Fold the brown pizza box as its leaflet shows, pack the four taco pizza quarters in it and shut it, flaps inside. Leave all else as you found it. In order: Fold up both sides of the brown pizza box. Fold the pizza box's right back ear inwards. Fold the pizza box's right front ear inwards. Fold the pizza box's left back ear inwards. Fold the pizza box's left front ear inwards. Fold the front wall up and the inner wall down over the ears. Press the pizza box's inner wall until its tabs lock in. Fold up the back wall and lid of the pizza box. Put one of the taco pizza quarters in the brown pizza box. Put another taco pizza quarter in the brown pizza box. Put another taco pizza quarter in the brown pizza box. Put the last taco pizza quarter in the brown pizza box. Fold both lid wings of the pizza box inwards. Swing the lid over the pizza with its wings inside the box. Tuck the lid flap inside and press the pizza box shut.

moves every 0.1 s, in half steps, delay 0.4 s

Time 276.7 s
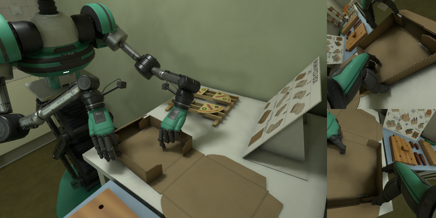C530 R451611390504599516533514406095t512491623i520597627m504606625r487607621l472604602e363594398 L502621405505600505568493573044t513495623i515414624m506456574r490460566l479461559e479576490

R525518482490508512500t498497500i501501500e534482489 Li501508500
R515514490493506509500t498497500i501499501e522486490
Li501508501
Ri501498500 Li501507501
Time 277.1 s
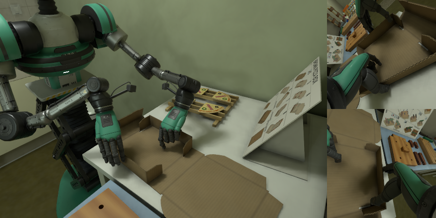C530 R457612385502599516525515404096t517492623i521598626m504606625r487607621l472604602e370592397 L502621405505600505568493573044t513494623i515413624m506456574r490460566l479461559e479576490

hold
R502502499i500499500
R494488500514496497500i500499501 Li501506501
R484472504529494491500i500498501
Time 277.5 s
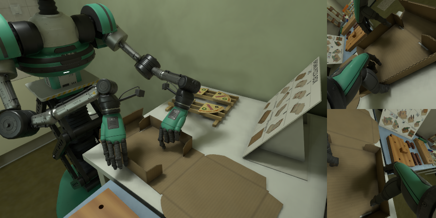C530 R459614383498599512521512403096t515488623i521600626m504606625r487607621l472604602e375590395 L502621405505600505568493573044t513494623i515413624m506456574r490460566l479461559e479576490

R478470509536494493500i500498500
R475478512536494499500i500499500 Li501505501
R472486515536494504500i500501500
R470488518534494504500
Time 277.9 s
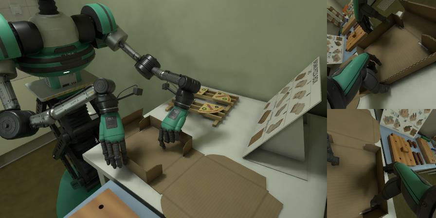C530 R458612384499598518523518404096t515488623i521599626m504606625r487607621l472604602e374590395 L503621405505600505568493573044t513494623i515413624m506456574r490460566l479461559e479576490

R465494526526494505500i500499500e477502491 Li501504501
R460498535515494505500e462494474
R457502538505496502500i500498500e455496477 Li500504501
R463506538498496501500e459500488 Li500503501
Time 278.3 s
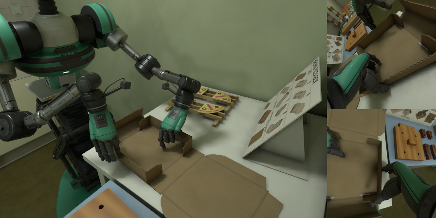C530 R452607388500590543527542413096t515488623i521600626m504606625r487607621l472604602e371592396 L503621405505600505568493573044t513494623i515413624m506456574r490460566l479461559e479576490

R473510530484494497500e462496484
R483514522474494495500e465490477
R489516517469496492500i501498501e471490481
R494518513467498491500i501497501 Li501502501
